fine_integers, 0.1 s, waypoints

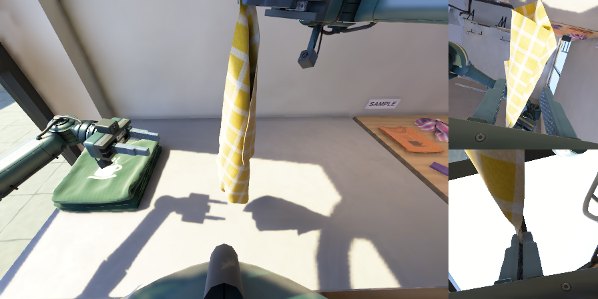R 421 -34 1343, -46 89 6, -89 -46 0, 2. L 441 185 1070, -14 -99 -10, 99 -14 0, 46. Base. Head 0 41. Camera 113 0 1339, 75 0 -66, 0 -100 0
42077,-3401,134294,-15019,9100,15891,241,44055,18472,106960,13887,12104,-12543,4588,0,0,0,-8,7218

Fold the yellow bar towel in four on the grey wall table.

43834,-2759,134388,-14077,9659,15248,309,42749,18377,107390,12778,12864,-11516,4587,-14,1,0,-8,7347
